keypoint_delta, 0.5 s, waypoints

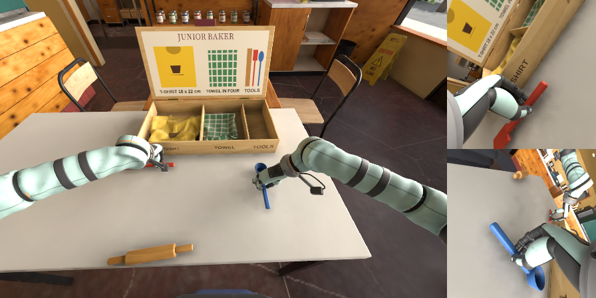R 134 496 275, 1 99 15, -100 1 -5, 9, tips 13 28 104, 18 49 105, 3 49 105. L -236 496 370, -13 99 1, -4 1 -100, 9, tips 13 -28 104, 17 -49 105, 3 -49 105. Base. Head 0 36. Camera 1281, 0 75 66, 100 0 0

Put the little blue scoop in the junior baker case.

R501418529503497502520499503t502519493i499489496m501493497 L506418486499499511503500493t502482493i500513495m501506497 B500500500 E500500
